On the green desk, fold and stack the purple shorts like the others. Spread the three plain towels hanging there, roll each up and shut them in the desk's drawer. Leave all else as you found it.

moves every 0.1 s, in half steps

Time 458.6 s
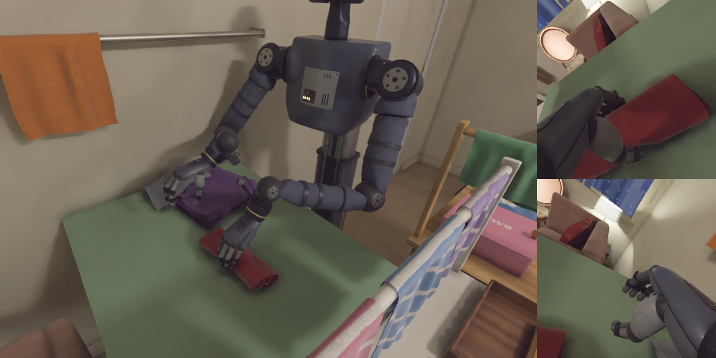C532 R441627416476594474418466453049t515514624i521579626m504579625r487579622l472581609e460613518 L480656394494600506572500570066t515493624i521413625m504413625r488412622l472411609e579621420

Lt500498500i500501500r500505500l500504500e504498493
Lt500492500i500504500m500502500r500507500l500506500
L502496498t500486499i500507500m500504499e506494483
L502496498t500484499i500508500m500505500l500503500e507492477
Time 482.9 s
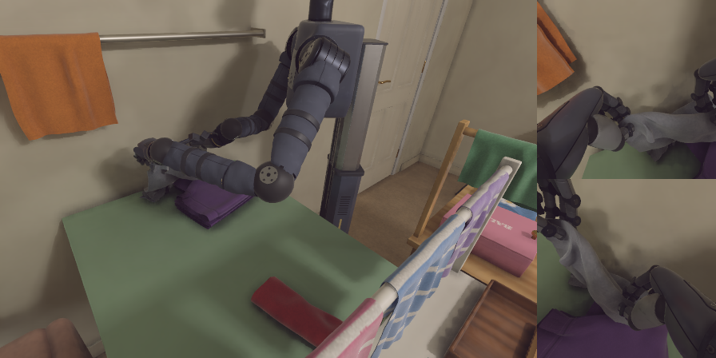C532 R435629478470595492422480559001t517544621i521560625m504560625r487553622l472555609e498606541 L411613454479587545564547439001t517455621i521439625m504440625r488446621l472443609e505585381

R500460500m500491496e500460498 L500462500e500460500
R500464500e500460500 L500462502e500460500
R500474500e502462500 L500472502e501466504
R500488500t501519491e502478500 L502488500e503482505
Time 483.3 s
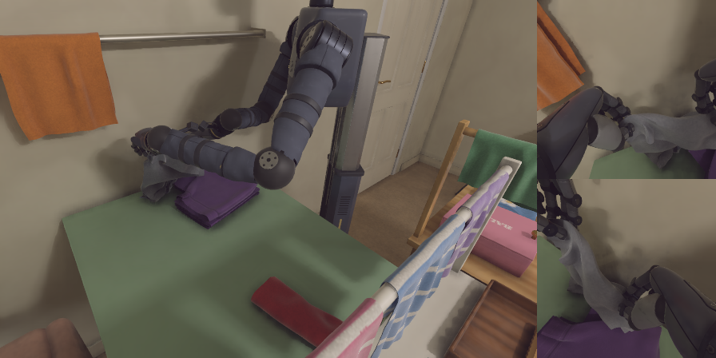C532 R435622478470595492422480559001t517544621i520560626m504559625r487553622l472555609e498598541 L411606455479587545564547439001t517455621i521439625m504440625r488446621l472443609e505576382

hold
hold
Rr500499500
hold
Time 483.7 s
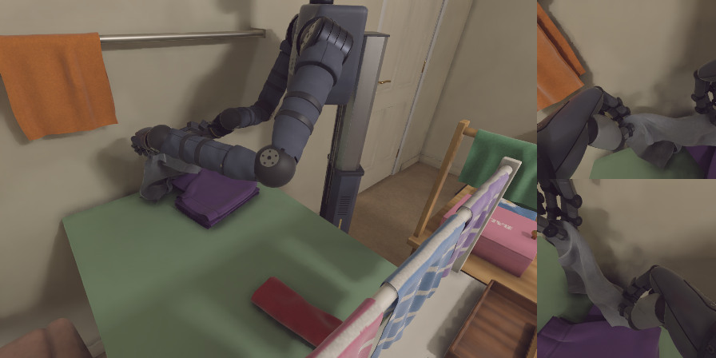C532 R435622478470595492422480559001t517544621i520560626m503559625r487553622l472555609e498597541 L411606454479587545564547439001t517455621i521439625m504440625r488446621l472443609e506576382

Rl500499500
R500492502502498502500 L500496498500498502500
R498468502508494510500 L502486490502494502500
R496446501512490517500 L506478483506490501500
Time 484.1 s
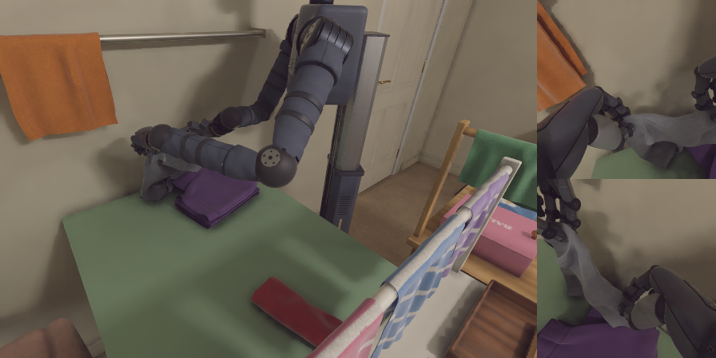C532 R434618479467594494421476557001t517544621i520560626m503559625r487552622l472554609e497596542 L411604453477587545564548440001t517455621i521439625m504440625r488446621l472443609e507576381

R494440501512488519500 L507474479506488501500
R496442501512488519500 L507474479503486503500
R494440501512488519500i500482493e470484514 L506474481505486503500
R494440501512486519500e466482515 L504474481506488501500
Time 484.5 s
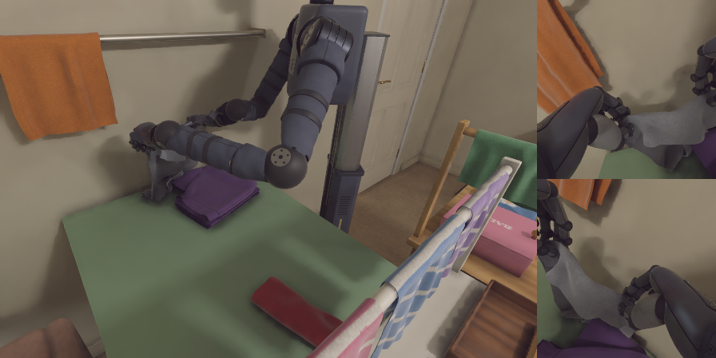C532 R433605479453588499421459546001t517544621i520560626m503559625r487552622l472554609e492594544 L412598449471584546569551449000t516455621i521439625m504440625r488446621l472443609e511573376

R493440503514486520500e470482514 L505476479504488501500
R495448503512490517500e477486511 L506478483503490503500
R498472500 L504486491504494501500
R500492498502498502500
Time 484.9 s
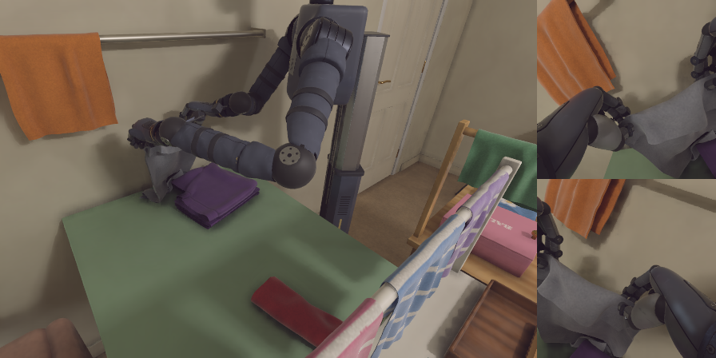C532 R431594479444583502424447536000t518544621i521560626m503559625r487552622l472554609e487591546 L413594445467583546572553456000t516455621i522439625m504440625r488446621l472443609e515571373

hold
hold
hold
Re513508497
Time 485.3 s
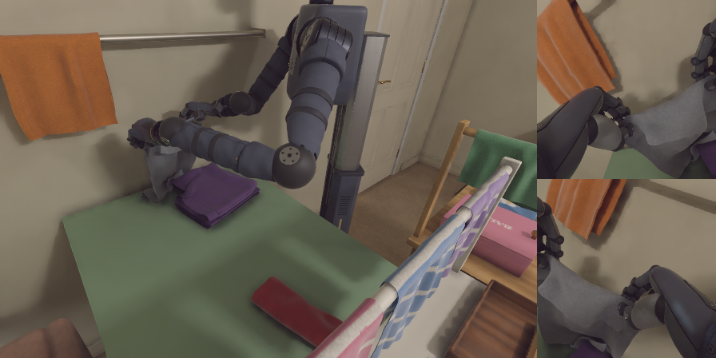C532 R431594479443582502424447536000t518544621i521560626m503559625r487552622l472554609e487591546 L413594445467583546572553456000t516455621i522439625m504440625r488446621l472443609e515571373

Re537522490
Re553530481
Re561530477
Re564528473
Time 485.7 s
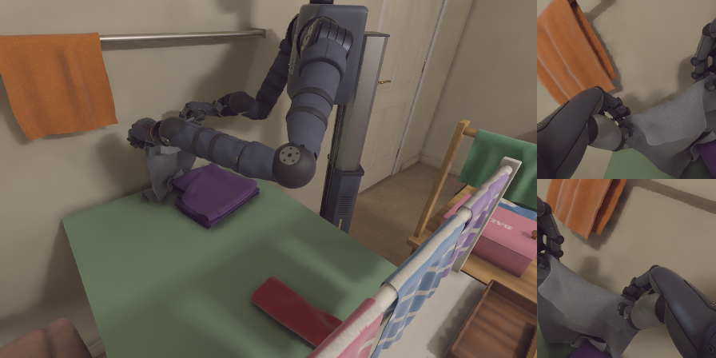C532 R431594479444583502423447536000t518544621i521560626m503559625r487552622l472554609e497596543 L413594445467583546572553456000t516455621i522439625m504440625r488446621l472443609e515571374

Re560524473
hold
Re513504495
hold
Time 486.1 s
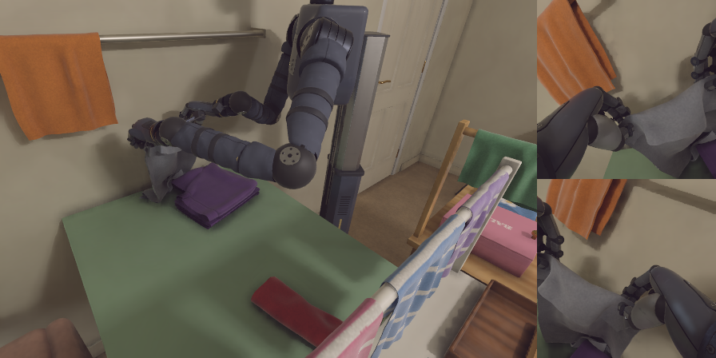C532 R431594479443582502423447536000t518544621i521560626m503559625r487552622l472554609e505600539 L413594445467583546572553456000t516455621i522439625m504440625r488446621l472443609e515571373

hold
R500500500
hold
hold
R496474489502494509500e467488511 L504474484504492509500
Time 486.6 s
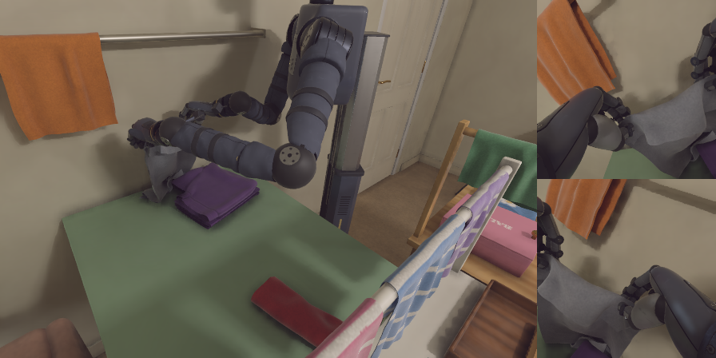C532 R431594479443582502424446535000t518544621i521560626m503559625r487552622l472554609e506600539 L413594445466582546572554457000t516455621i522439625m504440625r488446621l472443609e515571374

R491448477506488518500e432474519 L509448469506486518500
R489438475507486522500e429468516 L512438464507484522500
R490440473507484522500e449474507 L510440465510484521500
R488440471508484520500t500518492e464480498 L508440465510484521500
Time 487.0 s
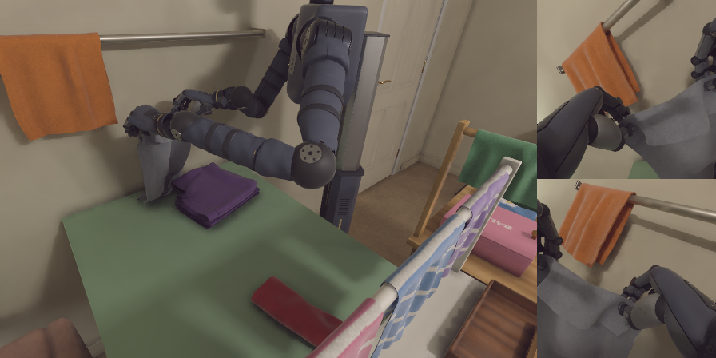C532 R428580473430571499431432523000t518545621i521561626m503559625r487552622l472554609e492594542 L414580437448572546567568470000t516455620i522439626m504440625r488446621l472443609e523568369

R486440470508486520500e468480495 L508440465510482521500
R488442471507486522500e468478495 L508442465510482521500
R489442469505486522500e456470502 L506444464510484521500
R487442468503486521500e446460502 L507444463505486522500
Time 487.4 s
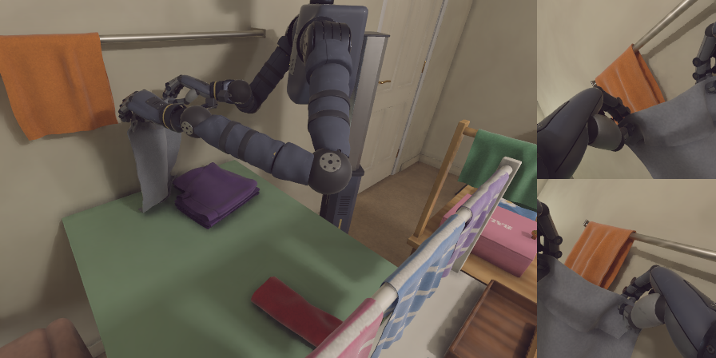C532 R425566465419559494441420513000t518545621i521561626m503559625r487552622l472554609e484588541 L415566428432559543558579483000t516454620i522439626m504440625r488446621l472443609e532572371

R487444466503488521500m501491497e443452499 L507444463503486521500
R487444466501490521500e439442498 L505444462504486519500
R488442464501488521500m501491496e439434496 L505444462504486519500t502484493l500501500
R488444464502488519500m501491496r500499500l500499500e442430495 L505444462503486521500
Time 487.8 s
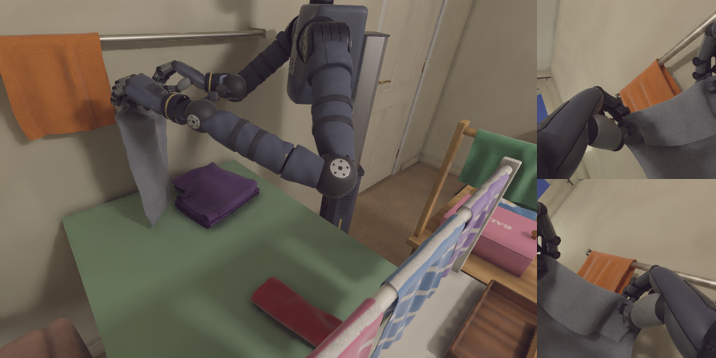C532 R421553457412546488454412507000t519545621i521561626m504558626r487552622l472554609e471576540 L416553419419547536547588491000t516454620i522439626m504440626r488446621l472444609e537576374

R486446462502488519500t500518492i499480493e445424491 L505446462503486521500
R500502502500500500500 L499506506500502498500m501509496
hold
Rt500519491m500490496r500499500l500499500 L496512509499502496500
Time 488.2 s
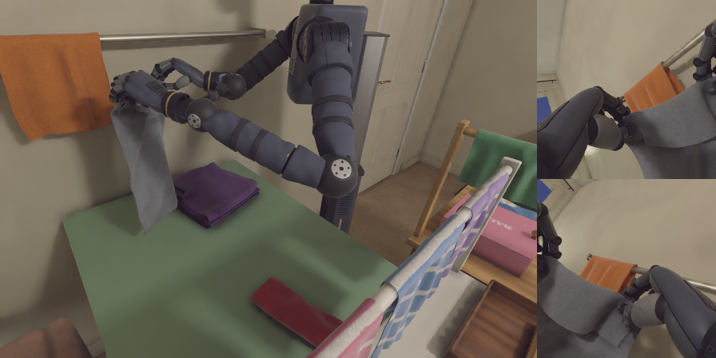C532 R421552457411545488454411506000t519545622i520561627m504558626r487551622l472553609e469573540 L416552419418545536546589491000t516454620i522438626m504440626r488446621l472444609e537577375

Ri500479492
hold
hold
hold
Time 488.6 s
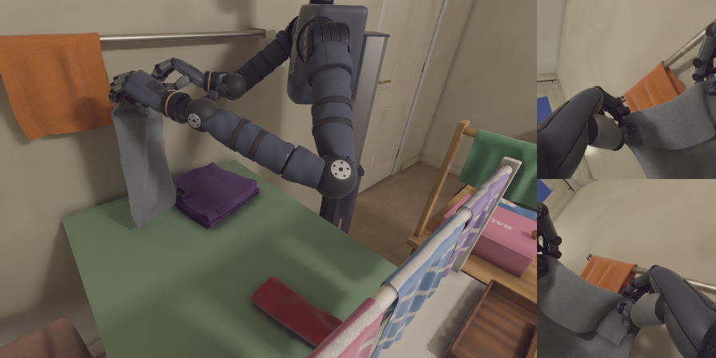C532 R421552457411545488454411506000t520545622i523561627m503556626r487551622l472552609e469573540 L416552419418546535546589491000t516454620i522438626m504440626r488446621l472444609e537577375

Re513516497
Re535538492
Re548550486
Re553550481
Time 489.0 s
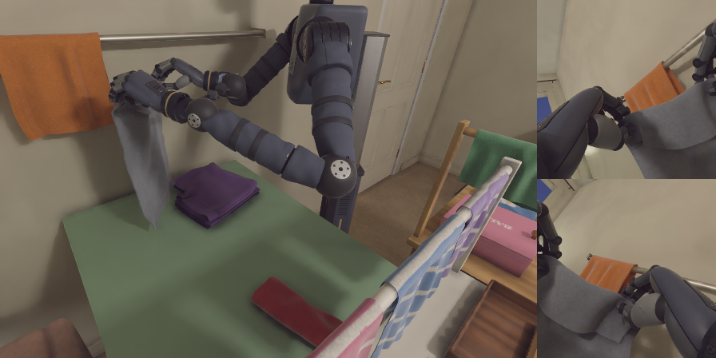C532 R421552457412545488454411506000t520545622i523561627m503556626r487551622l472552609e475580538 L416552419418546535546589491000t516454620i522438626m504440626r488446621l472444609e537577375

Re556548478 L502500500
Re559542476
Re552534479
hold
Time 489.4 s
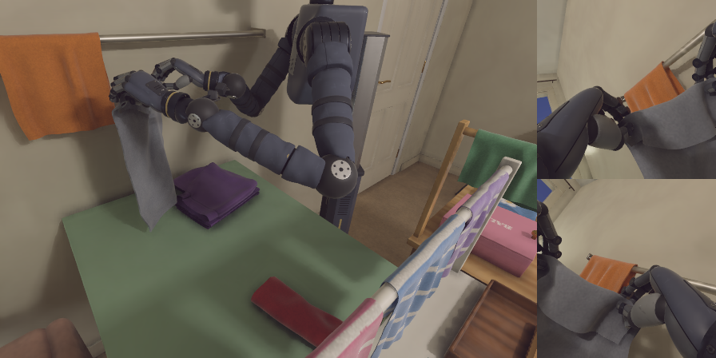C532 R421552457412545488454411506000t520545622i523561627m503556626r487551622l472552609e487589533 L416552419418546535546589491000t516454620i522438626m504440626r488446621l472444609e537577375

hold
hold
hold
hold
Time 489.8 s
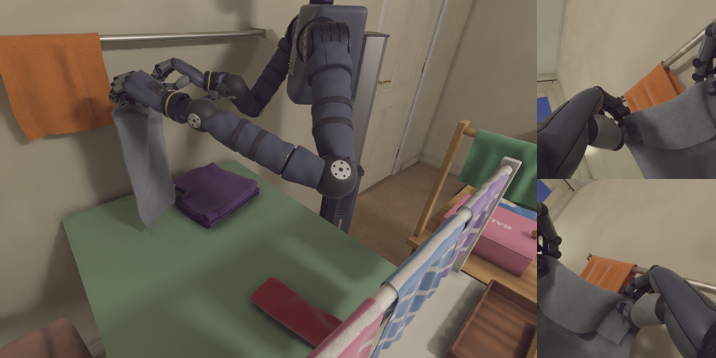C532 R421552457411545488454411506000t520545622i523561627m503556626r487551622l472552609e488590533 L416552419418546535546589491000t516454620i522438626m504440626r488446621l472444609e537578375

hold
hold
hold
hold
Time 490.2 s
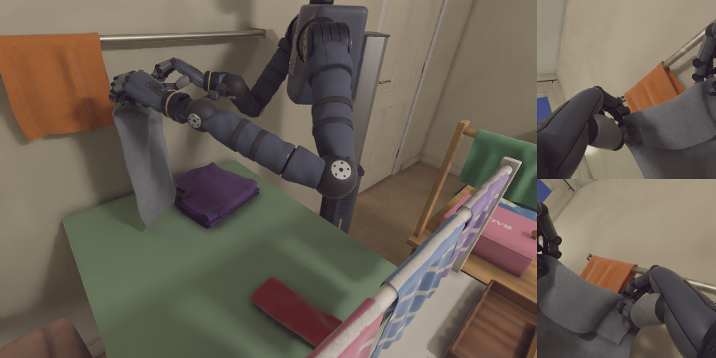C532 R421552457411545488454411506000t520545622i523561627m503556626r487551622l472552609e488590533 L416552419418546535546589491000t516454620i522438626m504440626r488446621l472444609e537578375

hold
hold
hold
hold
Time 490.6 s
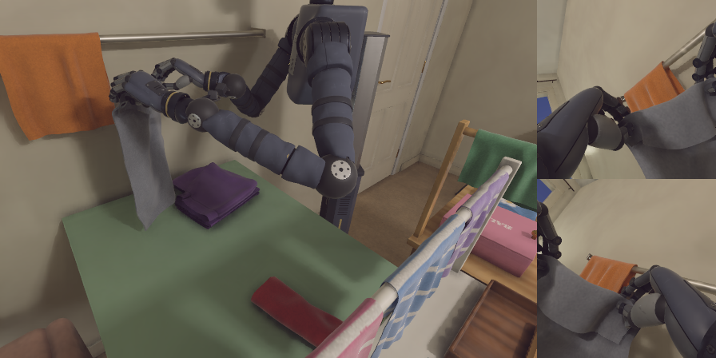C532 R421552457411545488454411506000t520545622i523561627m503556626r487551622l472552609e488590533 L416552419418546535546589491000t516454620i522438626m504440626r488446621l472444609e537578375

hold
hold
hold
hold
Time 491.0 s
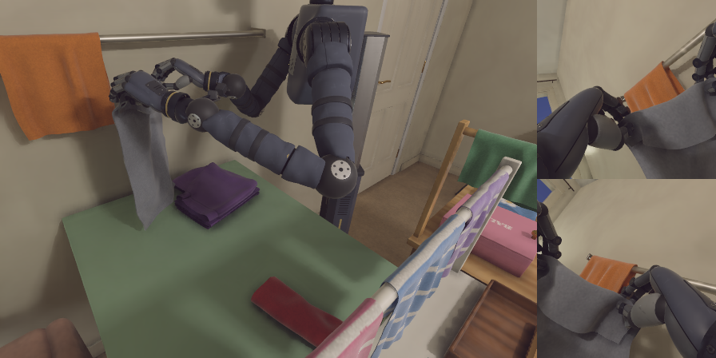C532 R421552457411545488454411506000t520545622i523561627m503556626r487551622l472552609e488590533 L416552419418546535546589491000t516454620i522438626m504440626r488446621l472444609e537578375

hold
hold
hold
hold
hold
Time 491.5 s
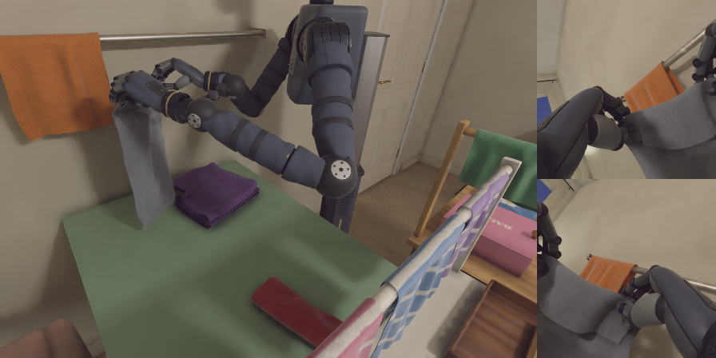C532 R421552457411545488454411506000t520545622i523561627m503556626r487551622l472552609e488590533 L416552419418546535546589491000t516454620i522438626m504440626r488446621l472444609e537578375

hold
hold
hold
hold
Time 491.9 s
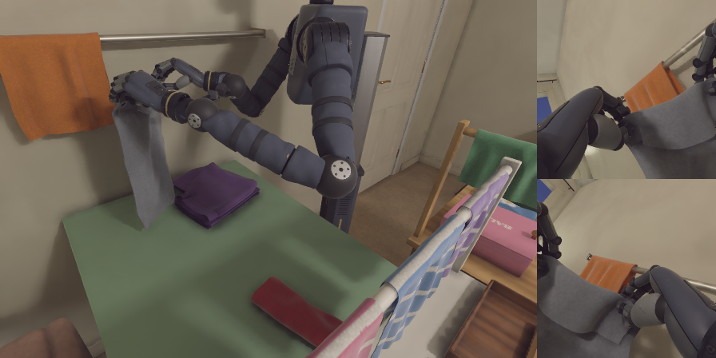C532 R421552457411545488454411506000t520545622i523561627m503556626r487551622l472552609e488590533 L416552419418546535546589491000t516454620i522438626m504440626r488446621l472444609e537578375

hold
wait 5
R500492500e505494497 L500492500e500492500
R500478500e505480497 L500476500e500476500
R502462500e502464498 L502460500e500464500
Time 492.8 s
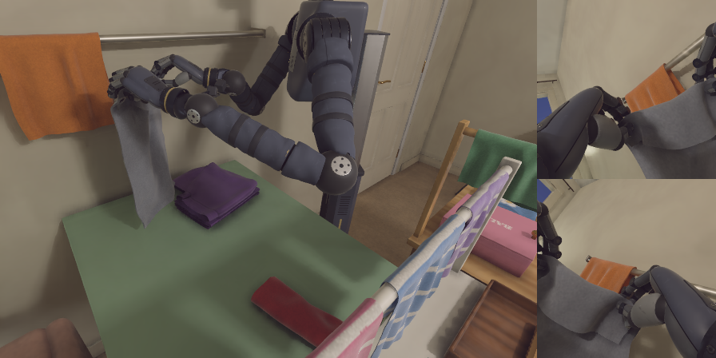C532 R421549456411545488454411506000t520545622i523561627m503556626r487551622l472552609e488588532 L416548419418546535546589491000t516454620i522438626m504440626r488446621l472444609e537575375

R502452502e498458498 L502452500e498460500
R502452502e498458498 L502452500e498462502
R500456502e498460498 L500456500e498462502
R500460500e500460500 L500460502e500460500
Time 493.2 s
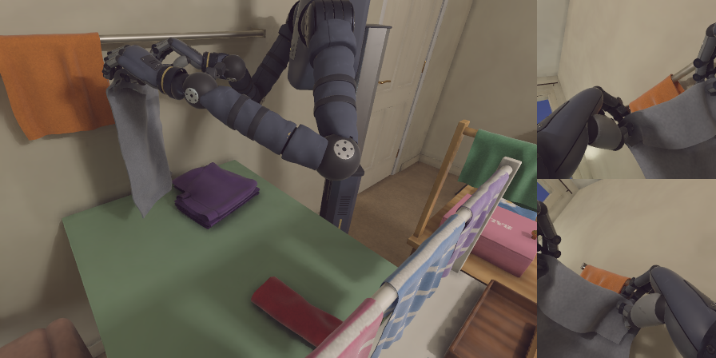C532 R421538457411545488454411506000t520545622i523561627m503556626r487551622l472552609e488578532 L416538419418546535546589491000t516454620i522438626m504440626r488446621l472444609e537567375

R500468500e502460502 L500468502e502458498
R500480500e503470505 L500480500e504464499
Re502488502
hold
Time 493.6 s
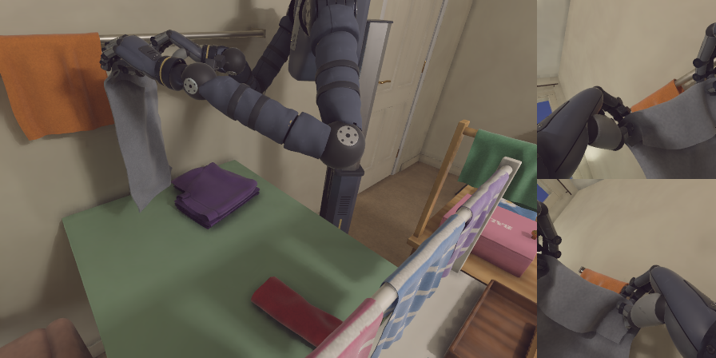C532 R421535457411545488454411506000t520545622i523561627m503556626r487551622l472552609e488572533 L416535419418546535546588491000t516454620i522438626m504440626r488446621l472444609e537560375

R500500500
hold
hold
B500500501
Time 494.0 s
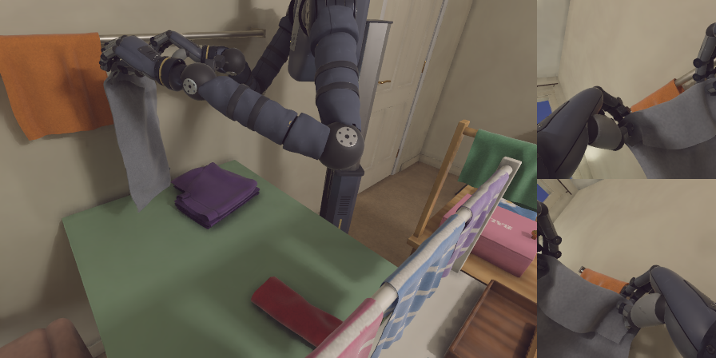C532 R421535456411545488454411506000t520545622i523561627m503556626r487551622l472552609e488573532 L416535419418546535546589491000t516454620i522438626m504440626r488446621l472444609e537560375

B500500509
B500500524
L502500498 B500500540
R503498495 L505500495 B500500553
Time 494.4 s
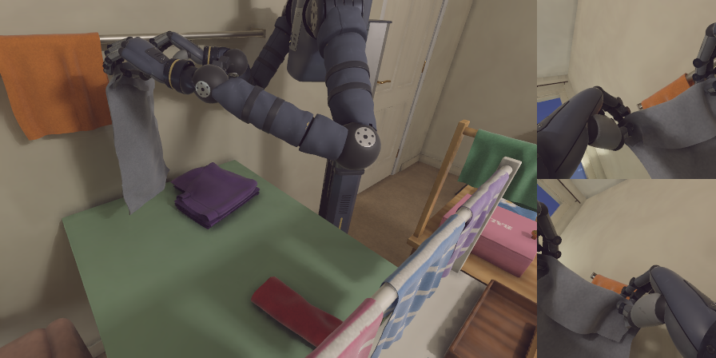C532 R425535445413545480454411502000t520545622i523561627m503556626r487551622l472552609e486573528 L423535407416546528546588495000t516454620i522438626m504439626r488446621l472444609e545560374

B500500561
L503498497 B500500566
R502500500t498520490 B500500565
R500500502 B500500560
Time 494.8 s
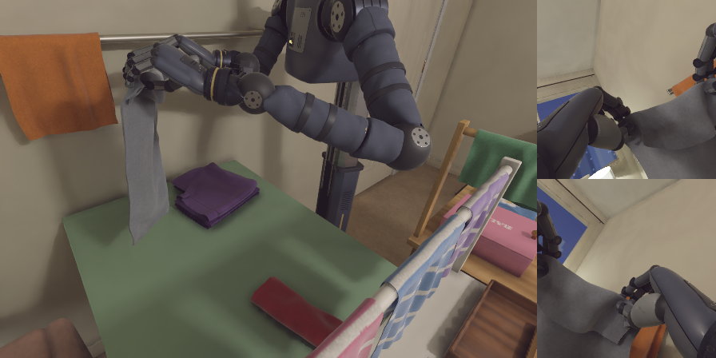C532 R438535420419545463454411493000t521545622i523561627m503556626r487551622l472552609e481572514 L443534382412545511546589505000t516454620i522438626m504439626r488446621l472444609e569559375

B500500551
B500500538
Rr500499500 B500500522
R497500503 L497500503
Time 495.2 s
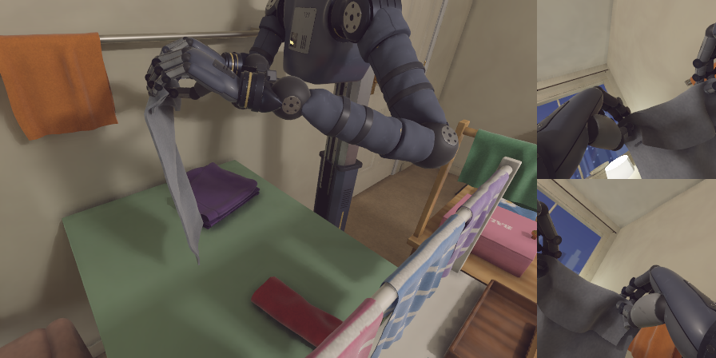C532 R446535409423545455455411488000t521545622i523561627m503555625r487550622l472552609e479572505 L455534372411545502545589509000t515454620i522439626m504439626r488446621l472444609e583559378

R494500507 L495500505
hold
R500500502
hold
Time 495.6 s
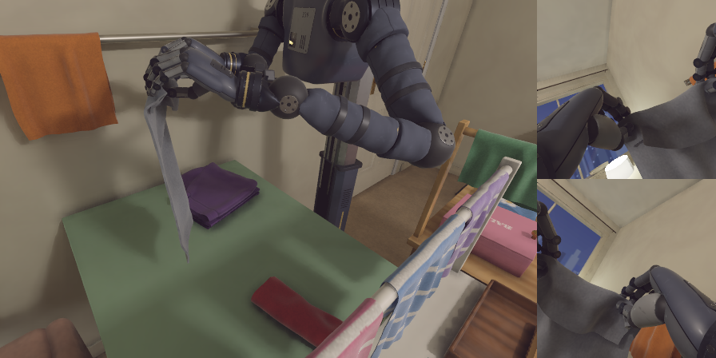C532 R445535410423545455455411489000t521545622i523561627m503555625r487550622l472552609e478573506 L454535373411546502546588509000t515454620i522439626m504439626r488446621l472444609e583560378

hold
hold
hold
hold
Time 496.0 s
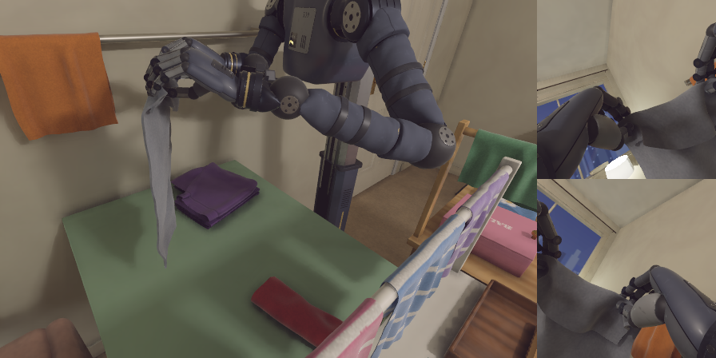C532 R445535410423545455455411489000t521545622i523561627m503555625r487550622l472552609e479573506 L454534373411546502546589509000t515454620i522439626m504439626r488446621l472444609e583560378

hold
R485498474497490505500e461478501 L498498481496490507500
R471498448493480513500e424454501 L495498460495480513500
R462498440493478515500e418442500 L490498455494476515500
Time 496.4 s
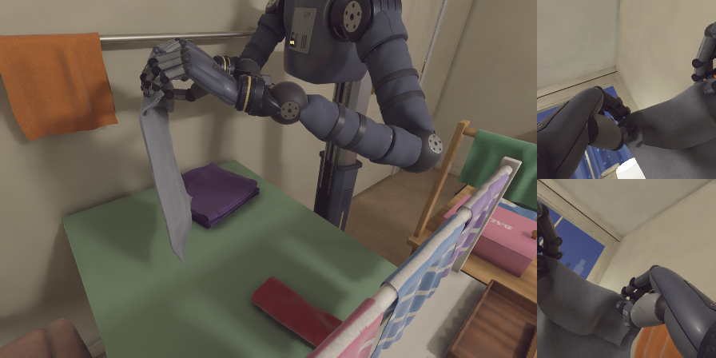C532 R441534402424538447462408488000t521545622i523561627m503555625r487550622l472552609e470568506 L454534367408539492539592511000t515454620i522439626m504439626r488446621l472444609e580565382

R460498440495478513500e425438495 L488500454493476515500
R462498442495478513500e434432491 L492498455493474515500
R466496441493476515500e443430487 L496498456494474515500
R466496441493476515500m501493496e453428481 L495498458494476515500t503484493
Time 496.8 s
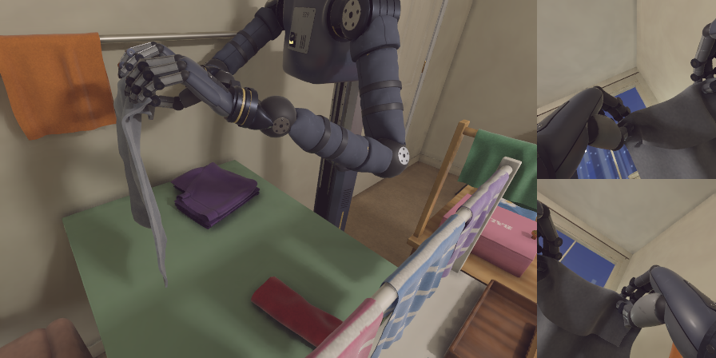C532 R433533388431527433475404487000t521545622i523561627m503555625r487550622l472552609e456553503 L452533356408528473526596513000t515454620i522439626m504439626r488446621l472444609e571575394

R464496441493478513500e465430474 L494498455493476515500
R462496440493478513500e483444467 L490498453493476515500
R465498445495478513500 L491500457495478513500i498517494r500501500
R481498467498486508500 L495498476496486507500
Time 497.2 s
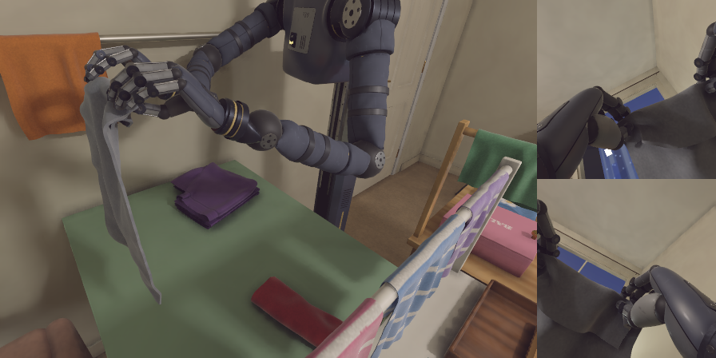C532 R425533375440518422486402488000t521545622i523561627m503554625r487550622l472552609e452541497 L450533346411518457514598512000t515453621i521438626m504439626r488446621l472444609e561580401

R496498491 Lt503484492m500511495
Li499518493
L503498503l500501500
hold
